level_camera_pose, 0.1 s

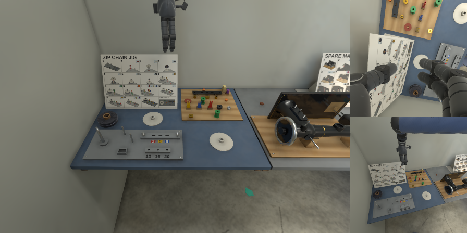R -35 241 732, 0 100 0, 15 0 -99, 43, tips 0 -35 175, 15 31 177, -15 31 177. Base. Head -5 43. Camera 596, 0 68 73, 100 0 0
R491560433500600500515500401043t500500500i500500500m500500500 B500500500 E500500

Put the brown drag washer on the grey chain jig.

R499561435500600500532500405049t500498501i500504501m500504501 E500501
